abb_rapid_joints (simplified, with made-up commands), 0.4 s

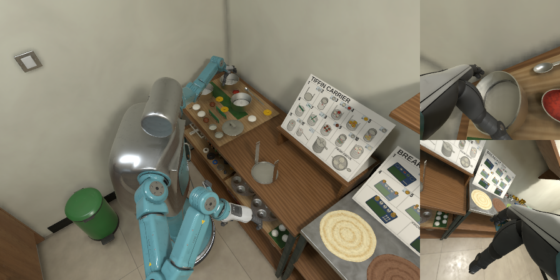R joints 64 75 -16 140 81 -101 53, 401 -313 1052, 0 0 -100, 100 0 0, 96, tips 15 -12 123, 21 106 124, 4 106 125. L joints 25 54 47 51 23 -65 2, 351 820 809, 3 -2 -100, -49 -87 0, 96, tips 15 34 108, 21 -128 109, 4 -129 110. Torso joints 227. Base. Camera 393 -703 1947, -10 65 -75, 99 5 -9
T_ROB_R: MoveAbsJ [63.9,74.7,-15.6,139.8,80.5,-101.5,53.0], v10, fine, tool0;
T_ROB_R: g_MoveTo 96.0;
T_ROB_R: Set_thumb [15.0,-12.0,123.1];
T_ROB_R: Set_index [21.2,105.7,124.2];
T_ROB_R: Set_middle [4.0,106.3,125.3];
T_ROB_L: MoveAbsJ [25.1,53.8,46.6,50.8,23.2,-65.0,1.8], v10, fine, tool0;
T_ROB_L: g_MoveTo 96.0;
T_ROB_L: Set_thumb [15.1,34.2,108.3];
T_ROB_L: Set_index [21.2,-127.9,108.6];
T_ROB_L: Set_middle [4.0,-128.6,109.8];
Set_torso [226.7];
Set_base [0.0,0.0,0.0];

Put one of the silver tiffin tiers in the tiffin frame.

T_ROB_R: Set_index [21.2,105.6,124.3];
T_ROB_L: MoveAbsJ [25.1,53.7,46.5,50.5,23.1,-64.5,1.8], v10, fine, tool0;
T_ROB_L: Set_thumb [15.1,26.2,114.8];
T_ROB_L: Set_index [21.2,-119.5,115.6];
T_ROB_L: Set_middle [4.0,-120.1,116.8];
Set_base [-0.1,0.1,0.0];
